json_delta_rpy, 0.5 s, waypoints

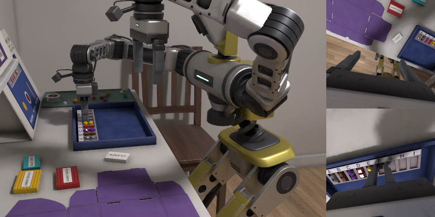R 448 -184 29, 0 0 -100, -17 -99 0, 19. L 378 205 263, 0 0 -100, 0 -100 0, 110. Base. Camera 674 960 456, -39 -86 -33, -92 40 2

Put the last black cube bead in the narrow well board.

{"right": {"position": {"x": -2.7, "y": -9.6, "z": 25.2}, "grip": 0.20}, "left": {"position": {"x": -0.2, "y": -0.4, "z": -0.6}}, "base": {"forward": -0.5, "left": 0.0, "turn_left": 0.0}}
